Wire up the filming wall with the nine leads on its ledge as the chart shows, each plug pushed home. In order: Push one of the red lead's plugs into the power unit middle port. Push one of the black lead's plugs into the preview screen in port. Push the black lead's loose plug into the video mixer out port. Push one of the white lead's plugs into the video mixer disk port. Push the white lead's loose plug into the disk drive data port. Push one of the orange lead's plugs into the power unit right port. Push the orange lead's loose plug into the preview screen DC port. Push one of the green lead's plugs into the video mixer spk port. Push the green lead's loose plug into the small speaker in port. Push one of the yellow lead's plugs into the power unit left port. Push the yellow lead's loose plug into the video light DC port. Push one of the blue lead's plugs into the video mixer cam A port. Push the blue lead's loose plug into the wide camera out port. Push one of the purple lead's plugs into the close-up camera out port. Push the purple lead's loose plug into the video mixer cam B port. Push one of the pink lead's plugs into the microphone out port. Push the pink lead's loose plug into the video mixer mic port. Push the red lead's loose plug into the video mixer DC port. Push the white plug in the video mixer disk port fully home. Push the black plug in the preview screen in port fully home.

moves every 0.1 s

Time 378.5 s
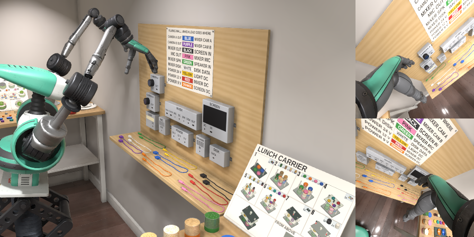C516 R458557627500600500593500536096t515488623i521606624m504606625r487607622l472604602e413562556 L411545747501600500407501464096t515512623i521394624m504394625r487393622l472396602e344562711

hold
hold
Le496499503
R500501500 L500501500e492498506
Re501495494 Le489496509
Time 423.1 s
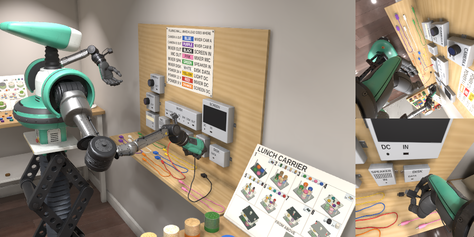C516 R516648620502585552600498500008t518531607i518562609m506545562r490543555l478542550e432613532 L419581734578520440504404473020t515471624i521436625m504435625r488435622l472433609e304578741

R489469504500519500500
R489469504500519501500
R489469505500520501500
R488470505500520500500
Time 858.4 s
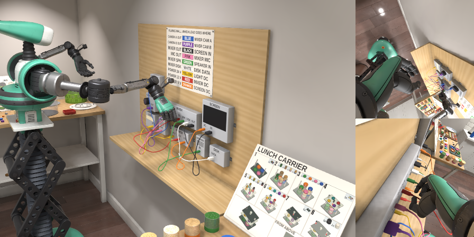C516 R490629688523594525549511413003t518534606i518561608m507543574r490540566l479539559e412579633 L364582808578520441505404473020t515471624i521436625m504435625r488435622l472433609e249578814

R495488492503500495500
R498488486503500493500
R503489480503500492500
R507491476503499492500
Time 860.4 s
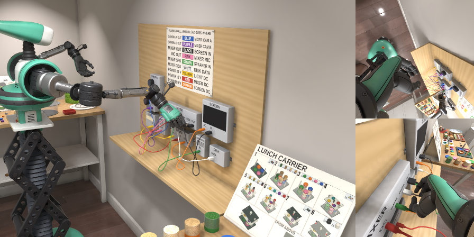C516 R503631670540585533552508415003t518534606i518561608m507543574r490540566l479539559e406580620 L364581808578520441505404473020t515471624i521436625m504435625r488435622l472433609e249578814

hold
hold
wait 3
R500499499
hold
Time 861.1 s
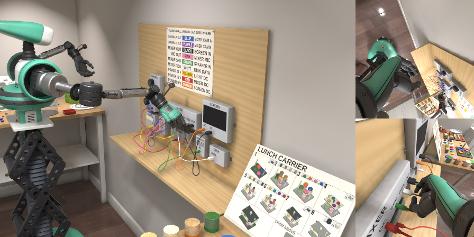C516 R502632670541585533552507415003t518534606i518561608m507543574r490540566l479539559e406580620 L364581808578520441505404473020t515471624i521436625m504435625r488435622l472433609e249578814

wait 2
Rt500504500i501495500
hold
Ri501495500
Rt500502500i500495500
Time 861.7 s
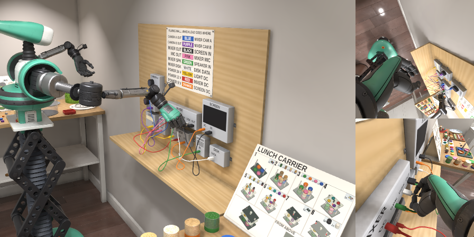C516 R502631670541585533552507415000t518537606i519556608m507543574r490540566l479539559e406580620 L364581808578520441505404473020t515471624i521436625m504435625r488435622l472433609e249578814

Ri500495500
Rt500502500i500501500
Rt500501499i501497498
Rt500503498i501494497m500500498r500500498l500501499
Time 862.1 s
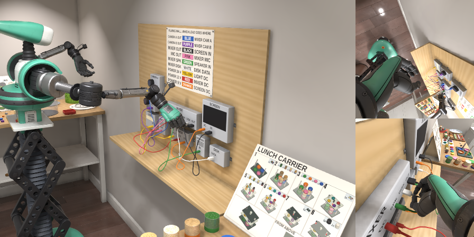C516 R502631670541585533552507415000t518538607i519555608m507543574r490540566l479539559e406580620 L364581808578520441505404473020t515471624i521436625m504435625r488435622l472433609e249578814

Rm500500497r500500497l501500497
Rt501504497m500500497l501501497
Rt501505497i501494497m500500497r500500497
Rm500500497r500500497l501500498
